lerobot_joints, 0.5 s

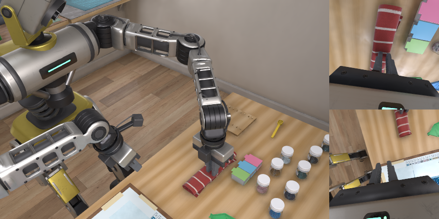R joints 85 36 -87 114 -92 69 -4, 390 -26 125, 5 37 -93, 99 -14 0, 18. L joints 80 27 -92 73 83 -81 129, 527 149 25, 0 0 -100, 99 -13 0, 11. Torso joints 329. Base. Camera 828 -339 727, -54 56 -63, 77 64 -9
{"right_j1.pos": 85.1, "right_j2.pos": 36.1, "right_j3.pos": -87.4, "right_j4.pos": 114.5, "right_j5.pos": -92.1, "right_j6.pos": 69.5, "right_j7.pos": -4.1, "right_grip.pos": 16, "left_j1.pos": 79.6, "left_j2.pos": 27.5, "left_j3.pos": -92.3, "left_j4.pos": 73.4, "left_j5.pos": 83.1, "left_j6.pos": -80.7, "left_j7.pos": 129.3, "left_grip.pos": 10, "t1.pos": 329.2, "forward.pos": 0.0, "left.pos": 0.0, "turn_left.pos": 0.0}

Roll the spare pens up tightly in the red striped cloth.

{"right_j1.pos": 85.0, "right_j2.pos": 36.0, "right_j3.pos": -87.4, "right_j4.pos": 114.4, "right_j5.pos": -92.1, "right_j6.pos": 69.4, "right_j7.pos": -4.2, "right_grip.pos": 16, "left_j1.pos": 80.0, "left_j2.pos": 22.1, "left_j3.pos": -92.8, "left_j4.pos": 62.2, "left_j5.pos": 84.7, "left_j6.pos": -79.9, "left_j7.pos": 123.4, "left_grip.pos": 10, "t1.pos": 329.8, "forward.pos": -0.2, "left.pos": 0.0, "turn_left.pos": 0.0}
